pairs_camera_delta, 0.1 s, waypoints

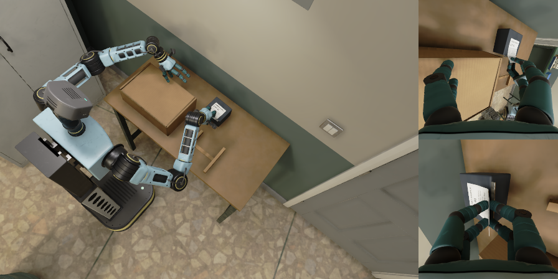R 7 -136 1562, 36 -17 92, -55 75 36, 0, tips 18 -5 130, 19 7 129, -19 6 129, -19 -5 130. L -167 -327 1515, 47 57 67, 75 14 -64, 112, tips 18 66 131, 19 -66 131, -19 -66 131, -19 66 131. Base. Camera 1486, 10 -38 -92

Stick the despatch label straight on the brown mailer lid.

R: position x=+2 y=-12 z=-31 rotation rx=-0.2 ry=-0.1 rz=+0.0 thumb thumb_x=+0 thumb_y=+7 thumb_z=-3 index index_x=+0 index_y=-8 index_z=-4 middle middle_x=+0 middle_y=-11 middle_z=-6 ring ring_x=+0 ring_y=+13 ring_z=-7 | L: position x=+0 y=+0 z=-1 thumb thumb_x=+0 thumb_y=+0 thumb_z=+0 index index_x=+0 index_y=+0 index_z=+0 middle middle_x=+0 middle_y=+0 middle_z=+0 ring ring_x=+0 ring_y=-1 ring_z=+0 | base forward=+0 left=+0 turn_left=+0.0
